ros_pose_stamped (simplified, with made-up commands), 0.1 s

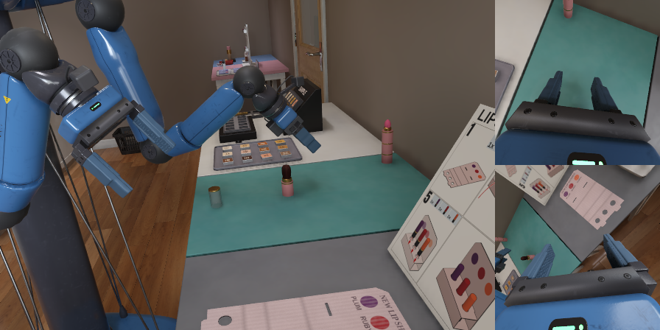R 537 -21 247, 51 35 -79, 15 -94 -31, 94. L 495 477 120, 37 51 -78, 81 -59 0, 55. Base. Camera 1041 -316 447, -65 67 -36, 74 66 -11
right_pose: {position: {x: 0.5368, y: -0.0214, z: 0.2467}, orientation: {x: -0.945, y: -0.030, z: -0.276, w: 0.174}}
right_gripper: {position: 0.0940}
left_pose: {position: {x: 0.4948, y: 0.4767, z: 0.1199}, orientation: {x: -0.841, y: -0.427, z: -0.295, w: 0.152}}
left_gripper: {position: 0.0555}
base: {forward: 0.0000, left: 0.0000, turn_left: 0.000}

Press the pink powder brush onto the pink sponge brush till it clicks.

right_pose: {position: {x: 0.5369, y: -0.0211, z: 0.2465}, orientation: {x: -0.945, y: -0.030, z: -0.276, w: 0.174}}
left_pose: {position: {x: 0.4747, y: 0.4271, z: 0.1120}, orientation: {x: -0.850, y: -0.409, z: -0.299, w: 0.143}}
base: {forward: -0.0001, left: -0.0001, turn_left: 0.000}
